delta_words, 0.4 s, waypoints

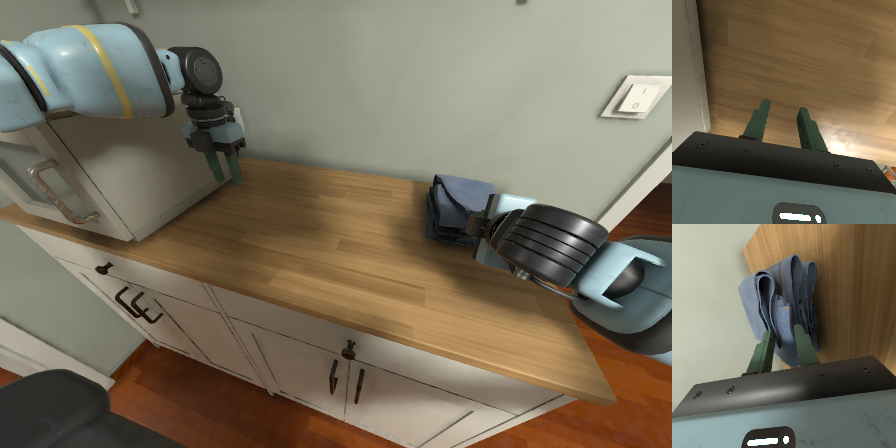R 288 282 348, 27 52 81, -18 85 -49, 29. L -254 246 479, -1 100 0, 95 1 -30, 39. Base. Camera 1245, 0 63 78, 100 0 0

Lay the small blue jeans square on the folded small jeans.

R left 6 up 1 near 21 tipnear 2 L right 0
